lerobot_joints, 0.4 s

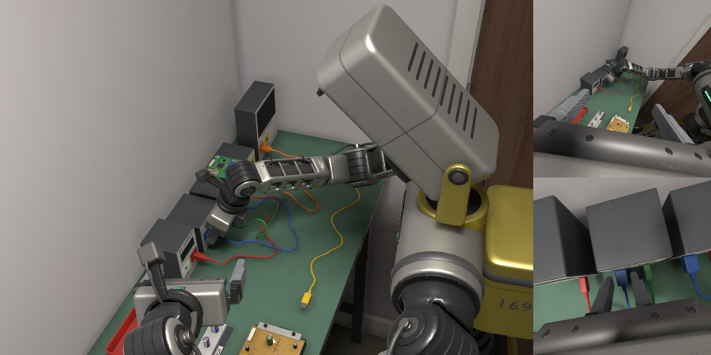R joints 36 30 -39 99 28 -91 44, 524 -197 52, 41 -4 -91, -11 -99 0, 30. L joints 47 56 -6 114 -58 85 -21, 379 186 400, 15 -89 -43, -98 -20 8, 110. Torso joints 466. Base. Camera 102 704 1071, 23 -72 -66, -97 -26 -6
{"right_j1.pos": 36.0, "right_j2.pos": 29.6, "right_j3.pos": -39.2, "right_j4.pos": 99.2, "right_j5.pos": 28.2, "right_j6.pos": -91.0, "right_j7.pos": 44.1, "right_grip.pos": 27, "left_j1.pos": 47.0, "left_j2.pos": 55.6, "left_j3.pos": -5.7, "left_j4.pos": 113.6, "left_j5.pos": -58.5, "left_j6.pos": 85.0, "left_j7.pos": -21.5, "left_grip.pos": 100, "t1.pos": 466.5, "forward.pos": 0.0, "left.pos": 0.0, "turn_left.pos": 0.0}

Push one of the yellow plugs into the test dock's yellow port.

{"right_j1.pos": 34.4, "right_j2.pos": 34.7, "right_j3.pos": -38.0, "right_j4.pos": 110.2, "right_j5.pos": 35.3, "right_j6.pos": -93.4, "right_j7.pos": 36.7, "right_grip.pos": 27, "left_j1.pos": 47.0, "left_j2.pos": 55.6, "left_j3.pos": -5.7, "left_j4.pos": 113.6, "left_j5.pos": -58.5, "left_j6.pos": 85.0, "left_j7.pos": -21.5, "left_grip.pos": 100, "t1.pos": 466.4, "forward.pos": 0.1, "left.pos": 0.0, "turn_left.pos": 0.0}
